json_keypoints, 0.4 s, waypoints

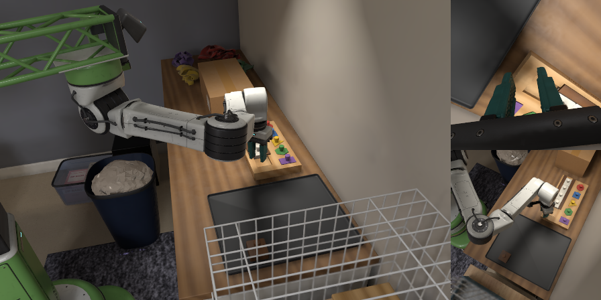R 774 -80 114, 1 0 -100, -45 89 0, 33. Base. Camera 213 -928 852, 38 73 -57, 86 -50 -7
{"arm": {"points": [773.5, -79.7, 234.1, 786.4, -103.7, 114.2, 762.4, -56.0, 114.0]}, "base": [0.0, 0.0, 0.000]}

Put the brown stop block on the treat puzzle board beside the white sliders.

{"arm": {"points": [685.7, -206.6, 234.1, 690.8, -233.1, 114.2, 681.0, -180.6, 114.1]}}
